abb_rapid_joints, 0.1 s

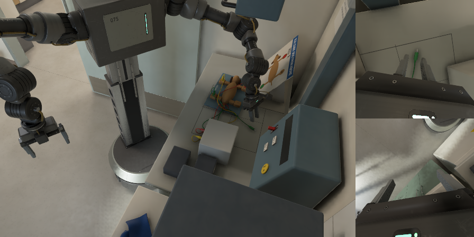R joints -37 125 18 117 -56 15 138, 420 -474 1128, 0 0 -100, 0 100 0, 110. L joints 59 55 -79 86 -53 -28 -59, 579 447 912, 38 6 -93, 20 -98 2, 32. Torso joints 879. Base. Camera 1100 -346 1873, -56 35 -75, 52 86 1
T_ROB_R: MoveAbsJ [-36.6,125.5,17.9,116.8,-56.3,14.5,138.1], vmax, fine, tool0;
T_ROB_R: g_MoveTo 110.0;
T_ROB_L: MoveAbsJ [59.3,55.2,-79.2,85.6,-53.1,-27.6,-59.4], vmax, fine, tool0;
T_ROB_L: g_MoveTo 31.6;
Set_torso [879.1];
Set_base [0.0,0.0,0.0];

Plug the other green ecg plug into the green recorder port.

T_ROB_R: MoveAbsJ [-36.5,125.4,17.9,117.0,-56.4,14.5,138.2], vmax, fine, tool0;
T_ROB_L: MoveAbsJ [59.6,53.9,-79.7,84.2,-54.2,-28.2,-59.2], vmax, fine, tool0;
